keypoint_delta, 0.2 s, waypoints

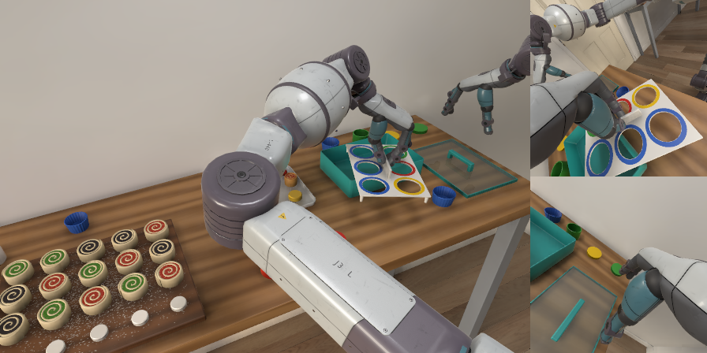R 568 559 1043, -1 100 1, -47 -1 88, 119, tips 21 -14 152, 30 130 154, 6 130 155. L 276 539 822, -1 100 -2, -100 -1 2, 0, tips 21 -47 153, 29 -67 155, 6 -68 154. Camera 676, -3 58 82, 100 5 0

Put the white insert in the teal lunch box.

R500500500t500500500i500500500 L499499514507501499497501507t503478492i500515493m500507497
